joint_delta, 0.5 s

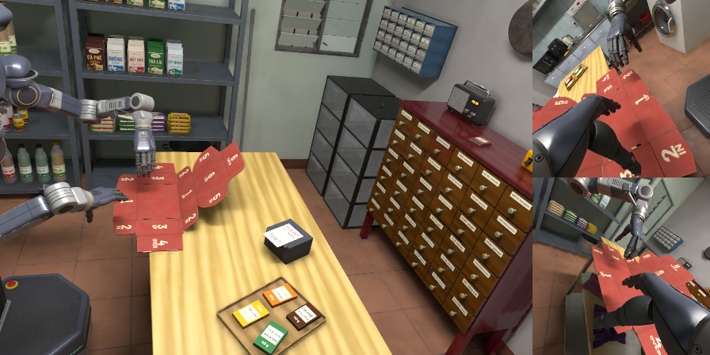R joints 100 36 -92 125 75 -73 -39, 368 -157 890, 17 25 -95, 55 78 31, 88, tips 41 8 126, 22 109 123, 4 114 124, -14 118 117, -32 112 97. L joints 38 62 -63 88 86 -87 -45, 477 97 917, 0 2 -100, -6 100 2, 96, tips 15 12 123, 21 -106 124, 4 -107 125, -13 -107 122, -28 -104 102. Torso joints 529. Base. Camera 506 -1276 1727, 28 81 -51, 96 -24 15

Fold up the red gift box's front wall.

R539463436511460537488493t473492499i500485502m500480502r501476504l504484510 L470502500456492516482500t500500500i500500500m500500500r500500500l500500500 B500500500
